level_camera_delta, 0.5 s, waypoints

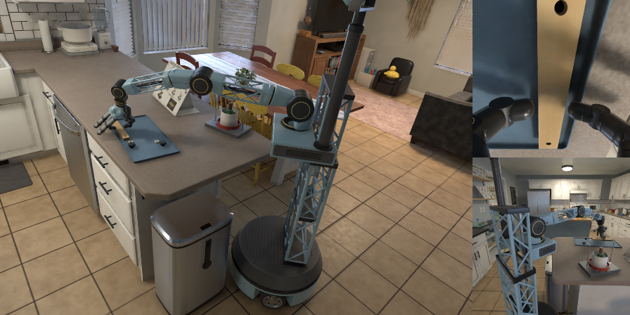R -607 896 1676, -18 96 20, -82 -3 -57, 40, tips 0 -33 158, 30 125 157, 0 31 160, -30 125 157. Base. Camera 923, 5 52 85, 100 -10 0

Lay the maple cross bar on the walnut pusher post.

R500500500500500500488t500503499i500501500m500496499r500500501 B500500500
